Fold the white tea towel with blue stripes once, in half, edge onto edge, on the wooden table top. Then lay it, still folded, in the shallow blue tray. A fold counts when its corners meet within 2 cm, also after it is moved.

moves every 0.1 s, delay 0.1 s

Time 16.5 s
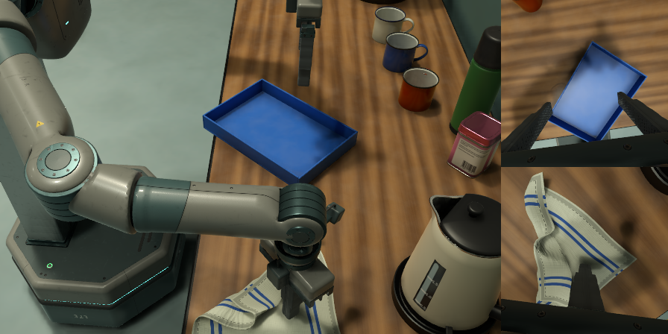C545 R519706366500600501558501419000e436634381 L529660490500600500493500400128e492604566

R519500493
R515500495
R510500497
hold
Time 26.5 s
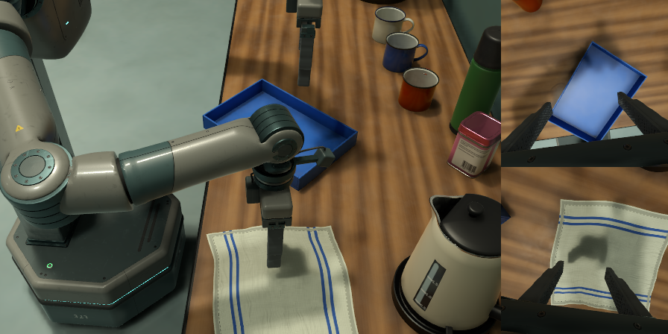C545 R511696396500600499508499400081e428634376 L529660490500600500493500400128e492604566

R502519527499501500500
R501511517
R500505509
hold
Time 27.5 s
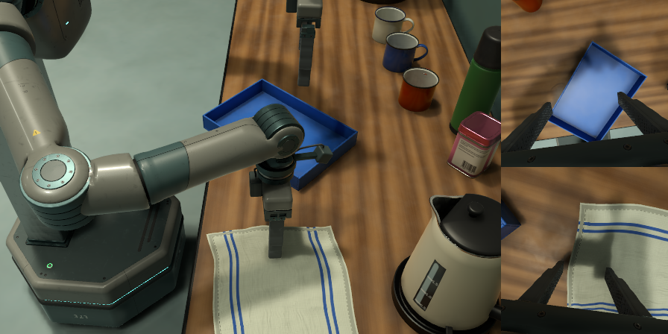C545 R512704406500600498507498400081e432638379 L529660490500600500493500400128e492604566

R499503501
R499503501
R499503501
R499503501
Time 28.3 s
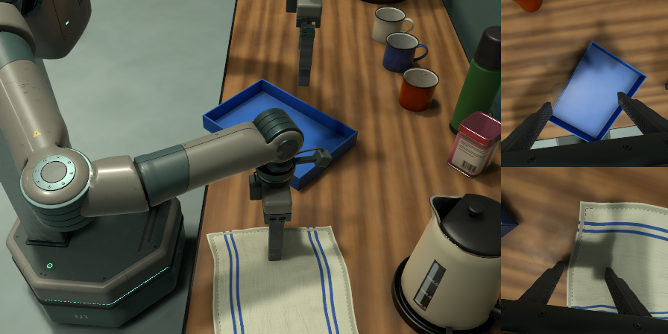C545 R512706406500600498507498400081e431639379 L529660490500600500493500400128e492604566

hold
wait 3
R500500501
R500501500500501500496
R500501497
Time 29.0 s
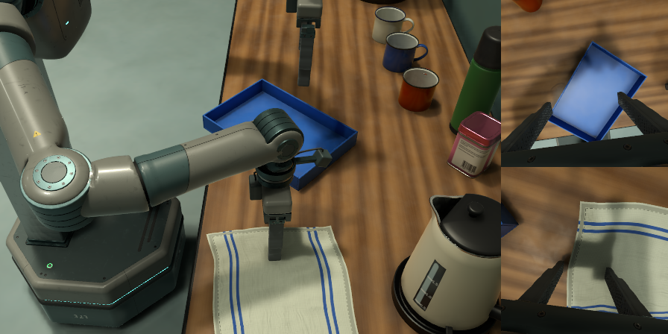C545 R512706406500600498507498400081e431639379 L529660490500600500493500400128e492604566

R500501494500500500487
R500501491499500500500
R499501490499500500490
R499501489499500500490
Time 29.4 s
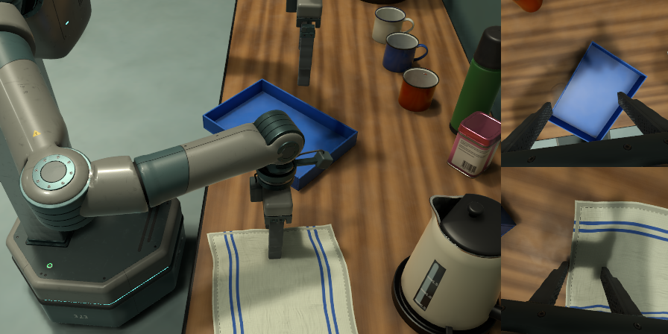C545 R512706405500600498507498400064e431639379 L529660490500600500493500400128e492604566

R499501488499500500483
R499501488498500500500
R500501490498500500490
R500501489497501500490
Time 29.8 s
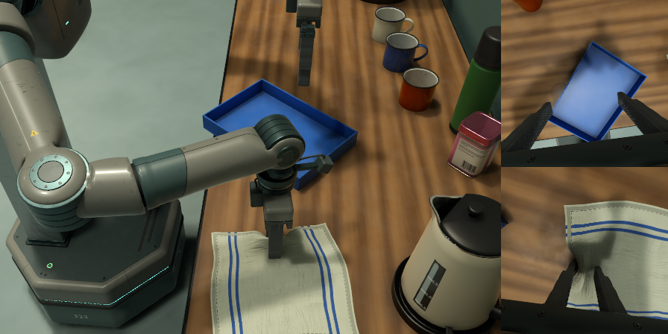C545 R512706402500600497507497400037e431639379 L529660490500600500493500400128e492604566

R500501489496501500490
R500501488496501499490
R499501489496500499491
R499501490497500500491
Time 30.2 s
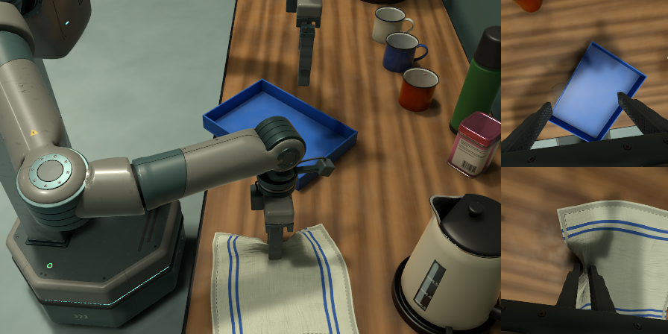C545 R513706399500600494506494400018e431638379 L529660490500600500493500400128e492604566

R499501494498500500495
hold
hold
R499499500
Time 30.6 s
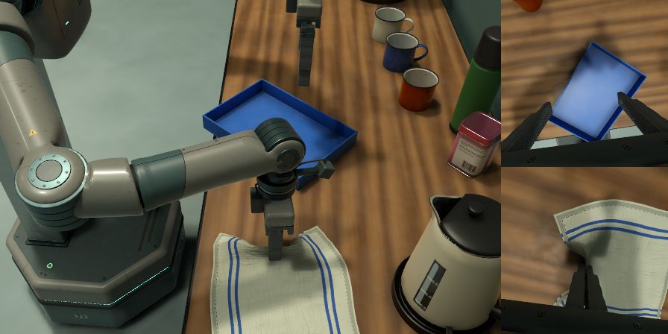C545 R513706397500600492507492401003e430638378 L529660490500600500493500400128e492604566

R499492502501500500500
R499484505503501500500
R500477513506501500500
R500475522508502500500
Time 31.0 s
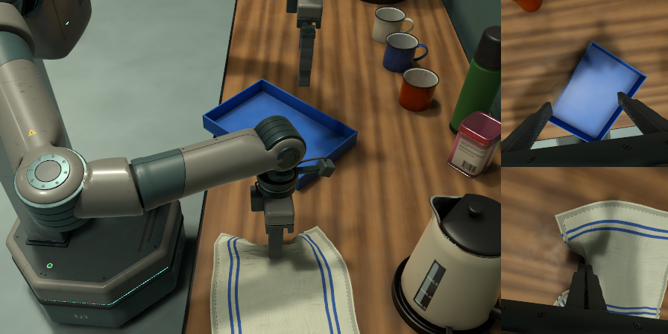C545 R513703397500600494506494400003e430637378 L530660490500600500493500400128e492604566

R501479534508503500500
R503484542507504500500
R504489548507505501500
R503493550507505501500
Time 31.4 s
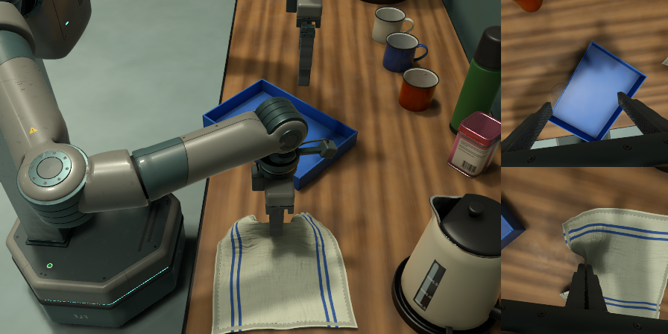C545 R513697407500600502503502400003e432636379 L529660490500600500493500400128e492604566

R503495546506505500500
R502497539505504500500
R501498529504503500500
R501499520503502500500
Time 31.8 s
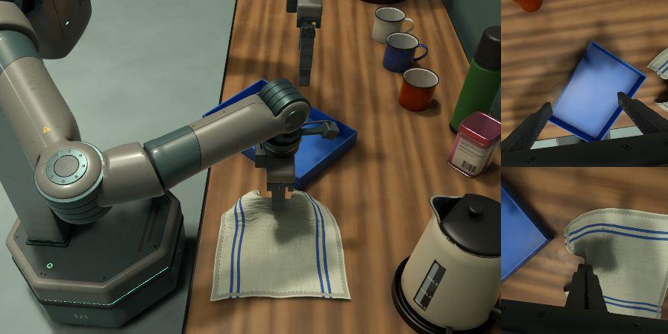C545 R514696421500600508497508400003e436638382 L529660490500600500493500400128e492604566

R500499512
hold
hold
hold
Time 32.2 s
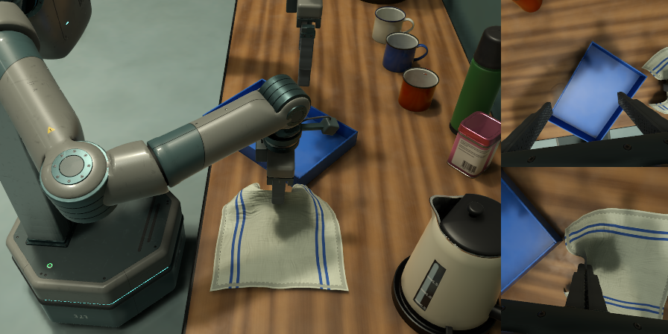C545 R515696425500600510496510401003e437639383 L529660490500600500493500400128e492604566

hold
hold
hold
hold
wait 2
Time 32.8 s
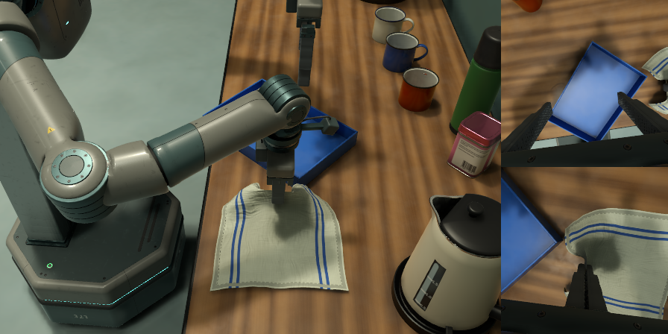C545 R515696425500599510496510401003e437639383 L529660490500600500493500400128e492604566

R499497501501500500500
R499489500504500499500
R499480498507501499500
R499472493510501499500
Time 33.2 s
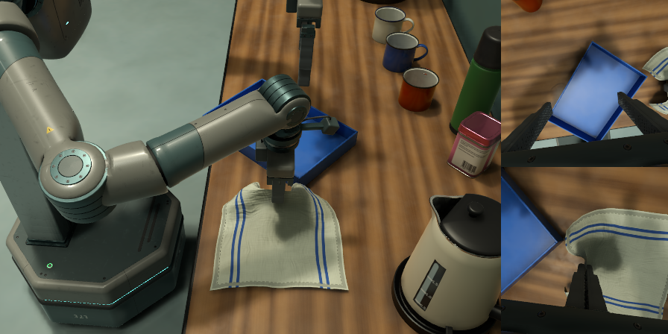C545 R515695425500599512496512401003e437639383 L530660490500600500493500400128e492604566

R498468489513500499500
R498470483515500499500
R498474480516500499500
R498482485513500499500
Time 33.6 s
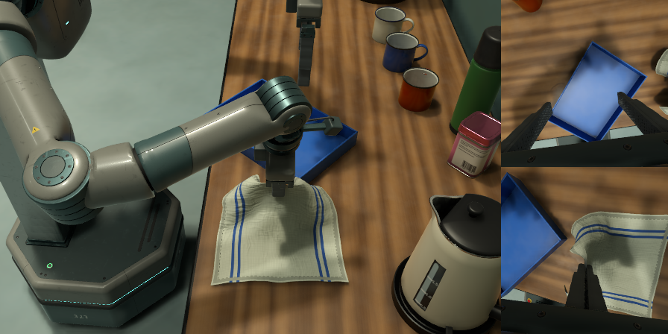C545 R514687421501597524496524403003e434636380 L529660490500600500493500400128e492604566

hold
R499495498
hold
hold
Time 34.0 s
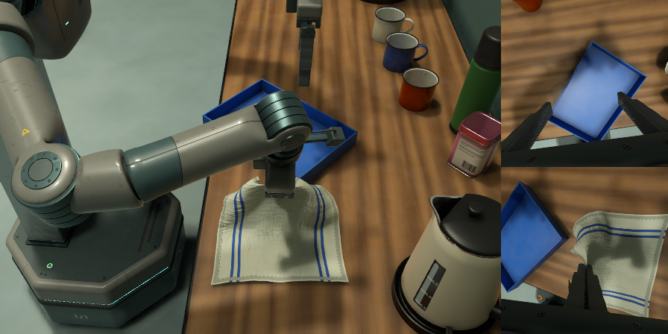C545 R514683417502594535496535406003e431635378 L529660490500600500493500400128e492604566

hold
hold
hold
hold
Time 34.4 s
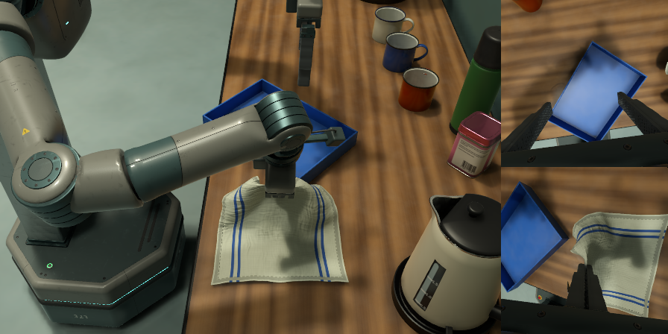C545 R514683417502594535496535406003e431635378 L529660490500600500493500400128e492604566

hold
hold
hold
hold
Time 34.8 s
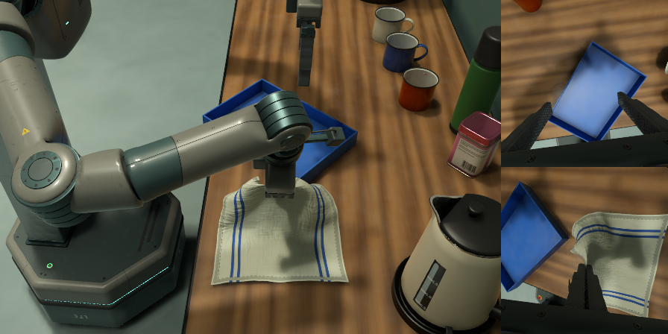C545 R514683417502594535496535406003e431635378 L529660490500600500493500400128e492604566

hold
hold
hold
hold
hold
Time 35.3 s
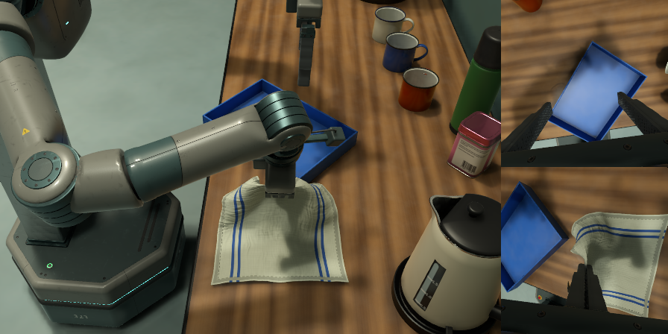C545 R514683417502594535496535406003e431635378 L529660490500600500493500400128e492604566

hold
hold
hold
hold
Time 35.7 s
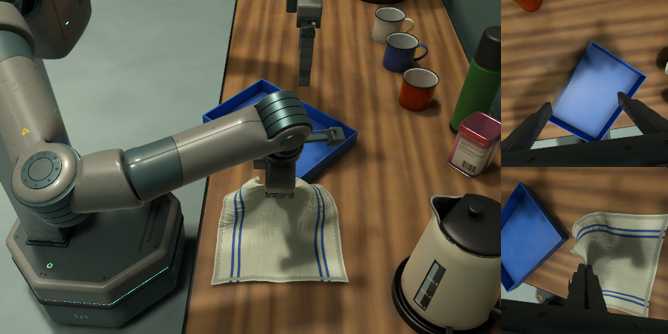C545 R514683417502594535496535406003e431635378 L529660490500600500493500400128e492604566

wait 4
R499503490506499500500
R500508479513499500500
R500514468519499499500
R500520463521499499500
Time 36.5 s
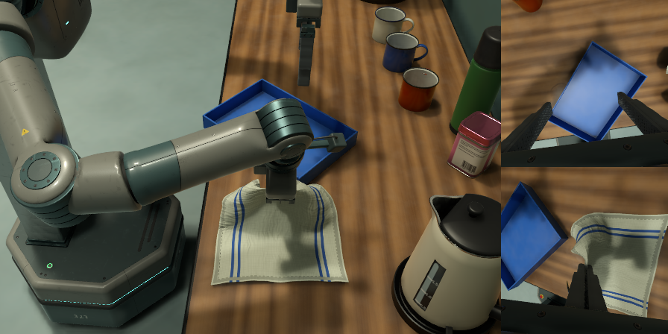C545 R514683415501592539497539408003e430636378 L529660490500600500493500400128e492604566

R500524462521499499500
R500528463520498499500
R500529468518499499500
R500528474515499499530
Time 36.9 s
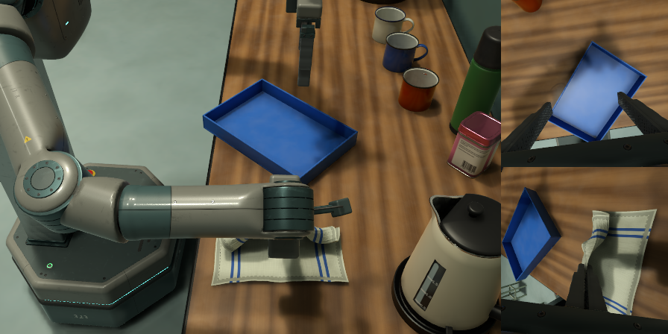C545 R515691402501580560498560420003e431640379 L529660490500600500493500400128e492604566

R499516488510499500500
R499501502505499500540
R498487511501499500530
R498479512499500500519
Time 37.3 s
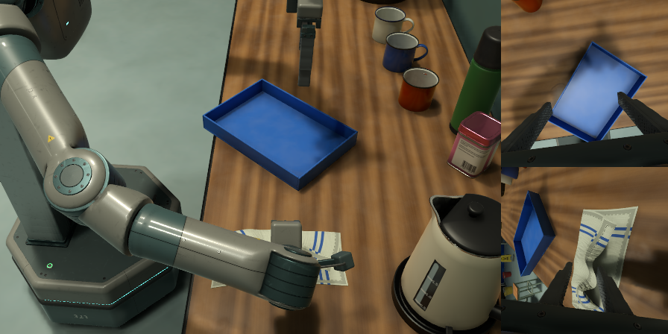C545 R516698396500570571499571430055e438643385 L530660490500600500493500400128e492604566

R498474503
R499470492
R499467481
R499468476499500500509
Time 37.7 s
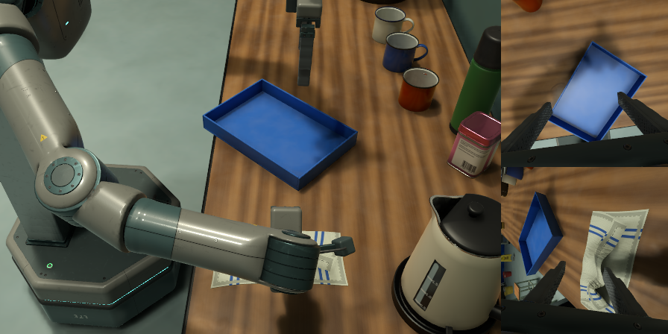C545 R515691397500571571499571429074e436641383 L529660490500600500493500400128e492604566

R498478481493499500500
R498491489485499500500
R498500496479499500500
R498504499476499499500
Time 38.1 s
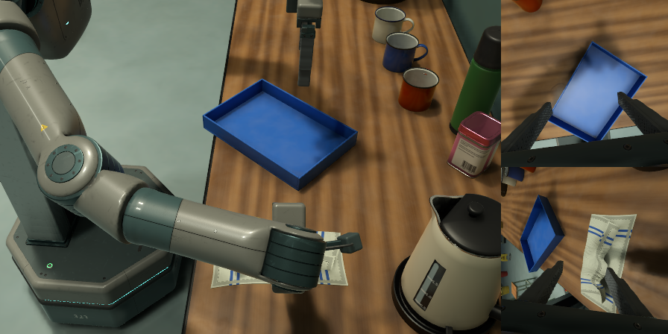C545 R516683391500573568500568427083e438635382 L530660490500600500493500400128e492604566

R499505500475499499500
R499506500475500499500
R499505499475500500500
R499504499475499500500
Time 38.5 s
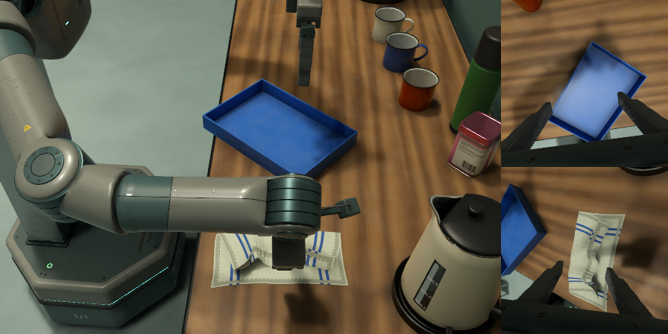C545 R515685390500590544501544410083e432633378 L529660490500600500493500400128e492604566

R499503499475499500500
R499503499476499500500
R499502499479499500500
R500501499484500500500
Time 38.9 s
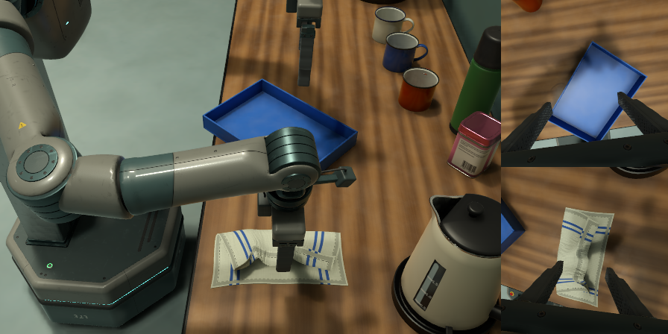C545 R515687389500598520501520402083e431631377 L529660490500600500493500400128e492604566

R500500500490500500500
hold
R499499501
hold
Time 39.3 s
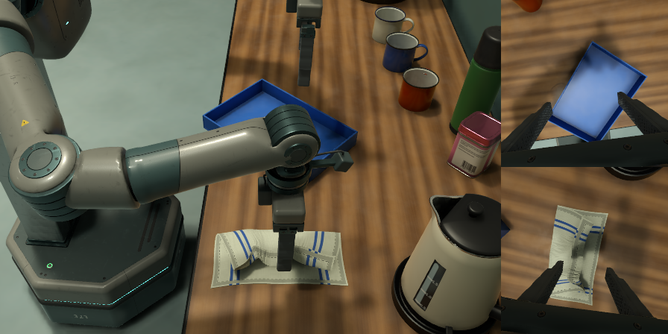C545 R516688389500600503502503400083e431631377 L529660490500600500493500400128e492604566

hold
R503500511496500500460
R508502521493500500460
R513506531489500500460
R515511534488500499460
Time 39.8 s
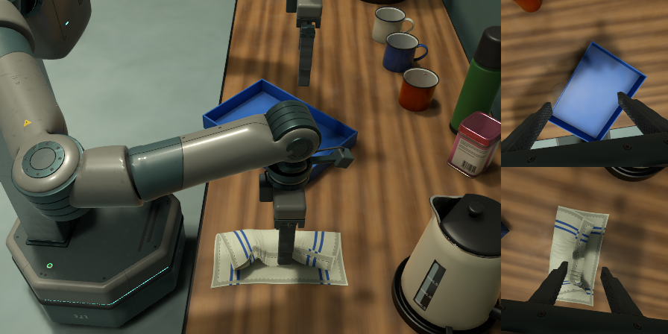C545 R516688390500600501502501400065e433631378 L529660490500600500493500400128e492604566

R514516533488500499460
R512520527489500499489
R507524518492500500500
R504526510
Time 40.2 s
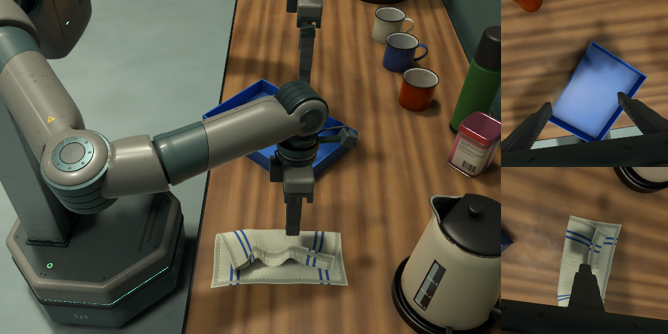C545 R521693401500599487502487401000e440634384 L530660490500600500493500400128e492604566

R501526505
R499524502
R499518501
R499512500500500500510
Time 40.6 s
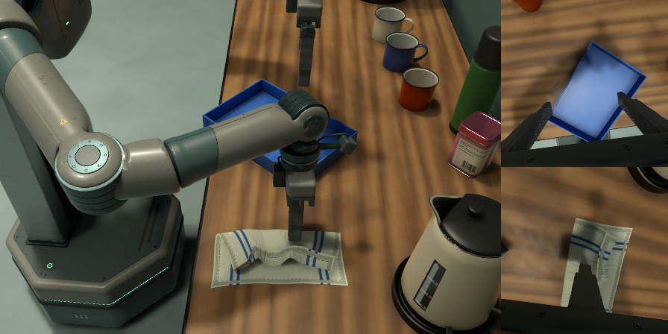C545 R522701404500599483502483402000e442638386 L529660490500600500493500400128e492604566

R499506498498500500508
R499500495495500500519
R499496493491500499500
R499495492487500499519
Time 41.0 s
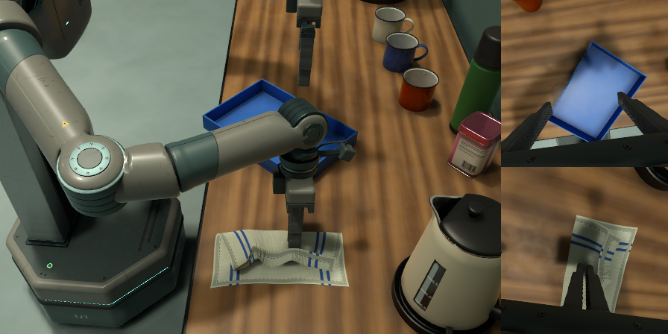C545 R522705403500598481502481402015e442639386 L529660490500600500493500400128e492604566

R499494491485500500500
R499494490486500500519
R499494488492500500500
R499497486500500500521
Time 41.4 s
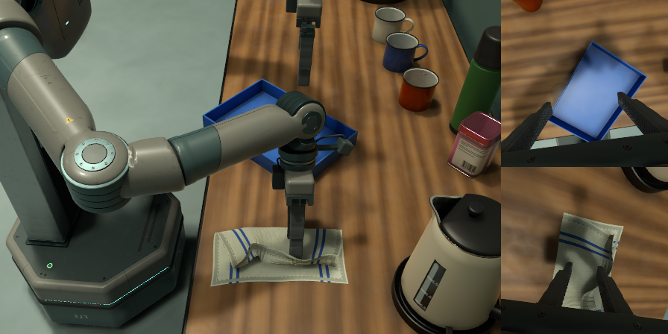C545 R522702400501595468502468405052e444638387 L529660490500600500493500400128e492604566

R499499482509500500500
R499504482515500500523
R499504481518500500500
R499507483516500500512
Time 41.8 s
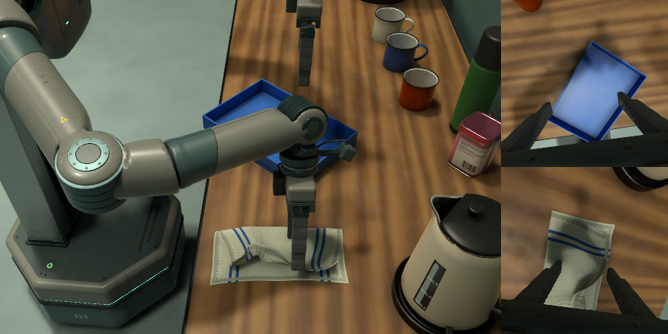C545 R522701395500596473502473404096e441637385 L529660490500600500493500400128e492604566

R499504488511500500500
hold
R499500498
hold
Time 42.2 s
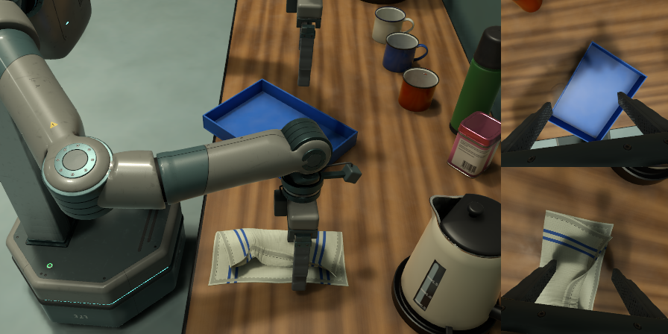C545 R522703391500599487502487401108e439637383 L529660490500600500493500400128e492604566

hold
hold
hold
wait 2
R499490500
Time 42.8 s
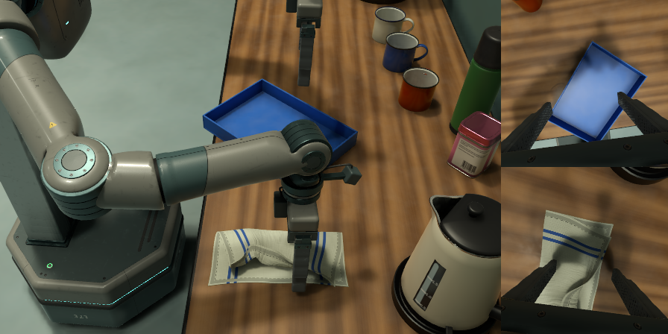C545 R522704390500599488502488401108e438637383 L529660490500600500493500400128e492604566

R498481501500500500460
R494470505499500500460
R487465510499500500460
R476469519498500500460
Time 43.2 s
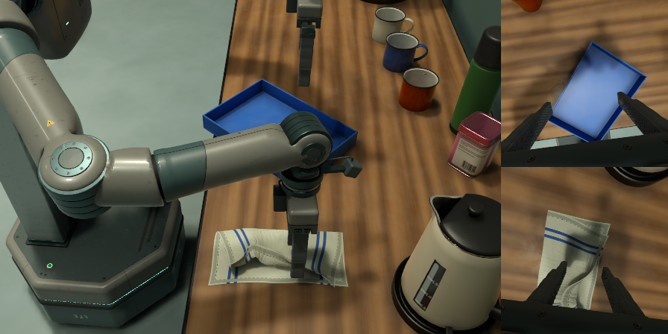C545 R522698391500599488502488401055e438635382 L530660490500600500493500400128e492604566

R465479526497500500460
R459492531496500500472
R459503531
R467516525498500500500
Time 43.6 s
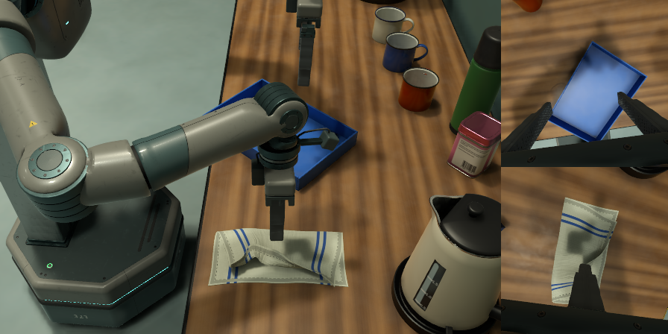C545 R511692398501599484502484401000e433633379 L529660490500600500493500400128e492604566

R477525517
R487530510
R494529505500500501500
R497523503e501506502
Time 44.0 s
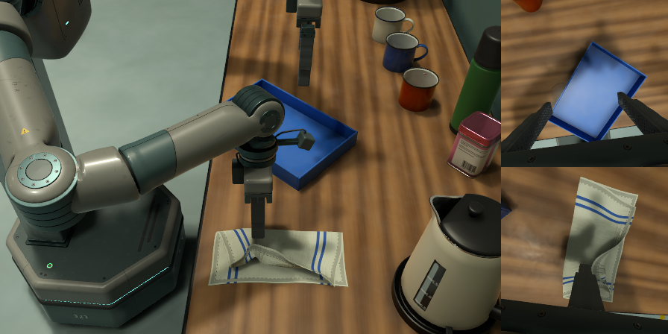C545 R504700403501598483502483402000e428636377 L529660490500600500493500400128e492604566

R499515501499500500510
R499507498497500500508
R499500495494500500515
R499496493489500500500
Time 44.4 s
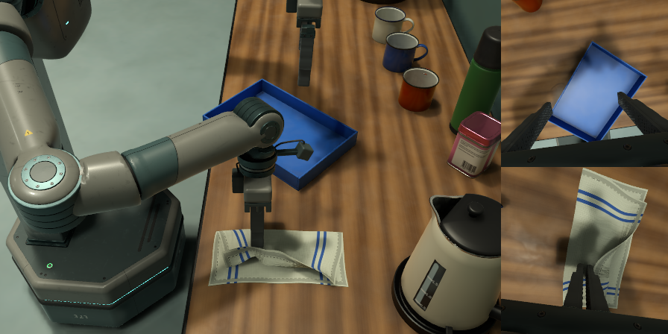C545 R504705403500598481502481402007e428637377 L529660490500600500493500400128e492604566

R499495492484500500516
R500493491483500500500
R499494491485500500518
R499494488492500500500
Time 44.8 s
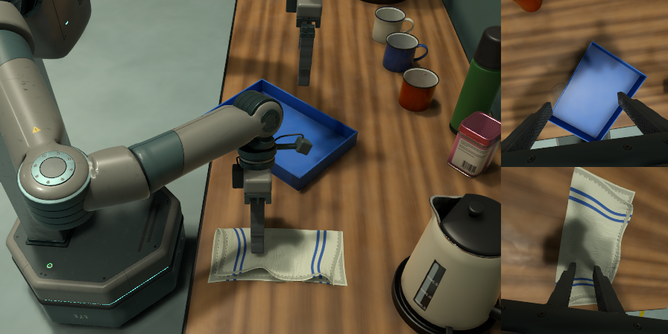C545 R504703401501595468502468405034e431637378 L529660490500600500493500400128e492604566

R498498486500500500522
R499500482510500500500
R499505481517500501523
R499506480520500500500
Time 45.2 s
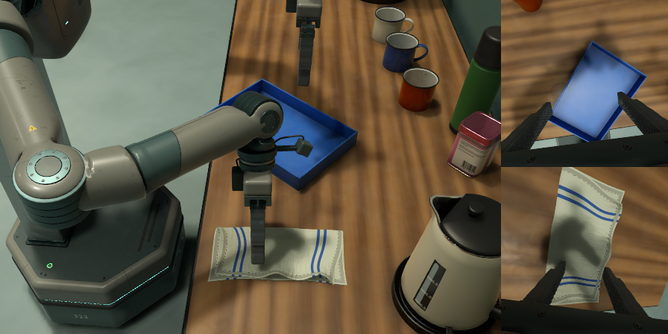C545 R504701396501595468502468405088e430636378 L529660490500600500493500400128e492604566

R499508483519500500512
R499505487513500500500
R499503493
hold
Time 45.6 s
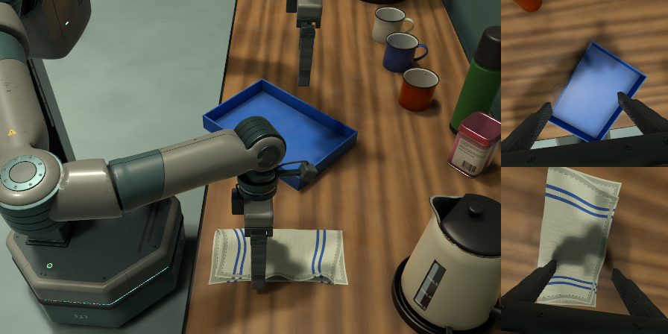C545 R504703391500599487502487401108e423635374 L529660490500600500493500400128e492604566

hold
hold
hold
R499491502506500500500
R499482503512499500460
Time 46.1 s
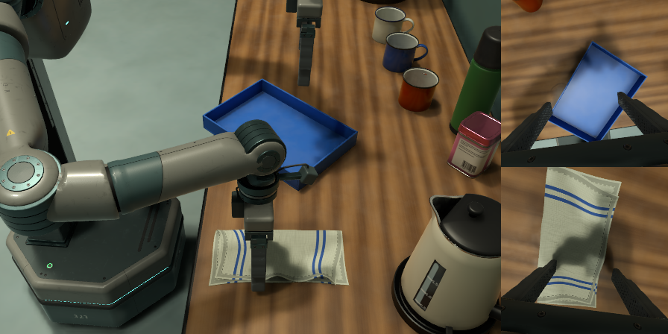C545 R504704390500599488502488401108e423635374 L529660490500600500493500400128e492604566

R501475497512492500460
R503474491508485500460
R504481488503479500460
R503489489501474500460
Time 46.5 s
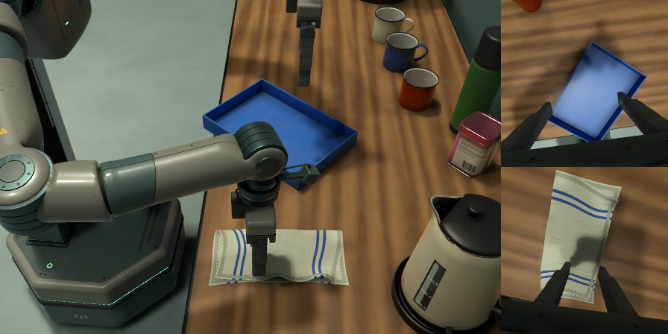C545 R505698389500600499509499400053e421632373 L529660490500600500493500400128e492604566

R501496493500462500472
R500498497500448500500
R500498499500438500500
R499498501500433499500
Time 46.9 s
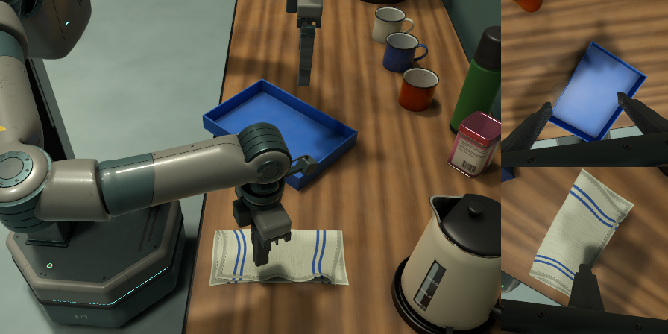C545 R506696387500600500538501408000e422631372 L530660490500600500493500400128e492604566

R499498501500433499500
R499500501500436500500
R499509501499447500500
R500519501499461499500
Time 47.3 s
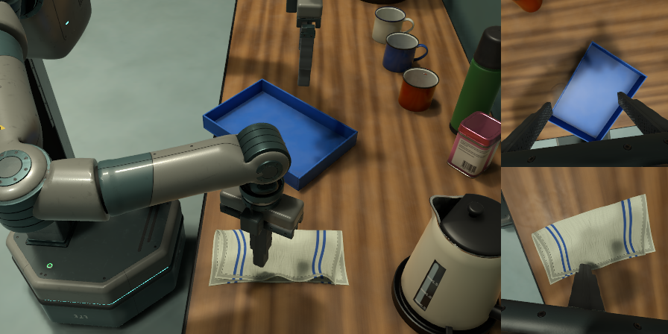C545 R506695386500600500593500464000e421631372 L529660490500600500493500400128e492604566

R501525501499477495500
R502523501499489491500
R501517501500496491500
R500510501500499494510
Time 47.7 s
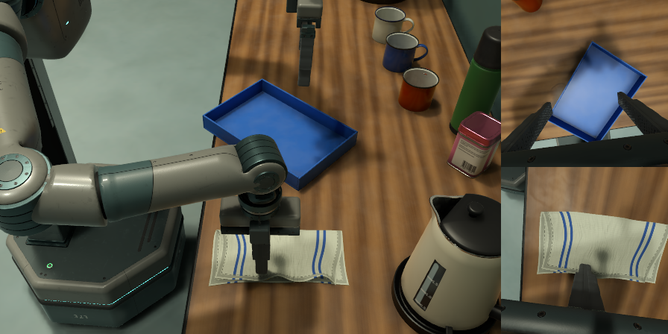C545 R506701386502600500600498497000e420633372 L530660490500600500493500400128e492604566

R503505501500500498508
R507501501500500499517
R511499501500500500500
R514500501500500501524
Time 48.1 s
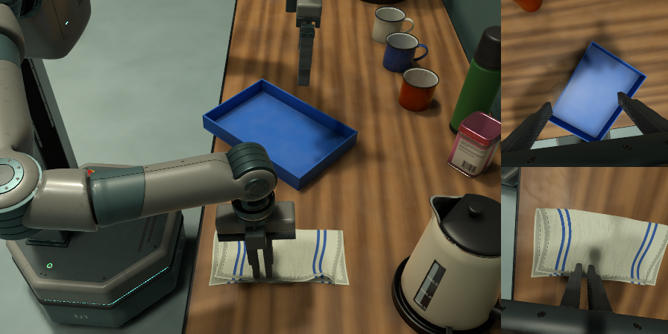C545 R508705386509600500600491499023e418633371 L529660490500600500493500400128e492604566

R517500500500500502500
R517501500500500503525
R519500500500500503500
R518501501499500503524
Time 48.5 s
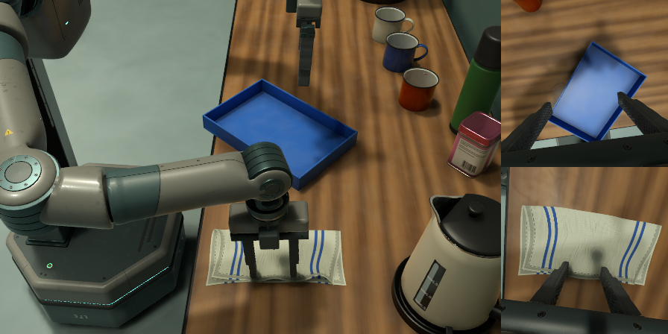C545 R513704386507600501600493499072e424634374 L529660490500600500493500400128e492604566

R519500501
R517500501499500501521
R516500500
R513500500500500500510
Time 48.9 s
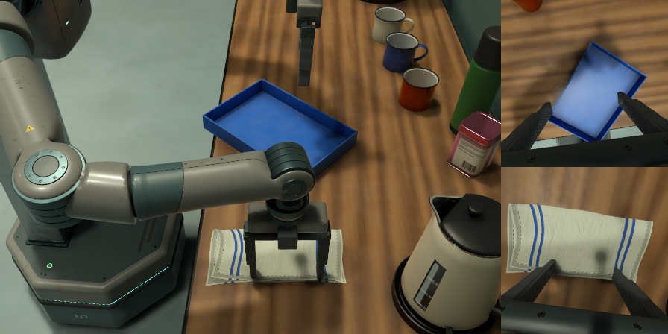C545 R519705386503600500600497499117e431635378 L529660490500600500493500400128e492604566

R510500501
R505498501
R501492501500500501500
R498484502500502502490
